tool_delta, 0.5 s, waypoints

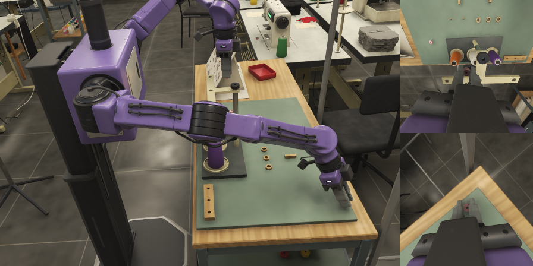R 368 752 694, 41 88 -23, -50 0 -87, 17. L 53 481 1042, 0 100 0, -21 0 -98, 17. Base. Camera 1589, -4 57 82, 100 8 0

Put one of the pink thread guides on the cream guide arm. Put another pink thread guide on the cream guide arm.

R500500500500499500483 L470544506499500501483 B500500500
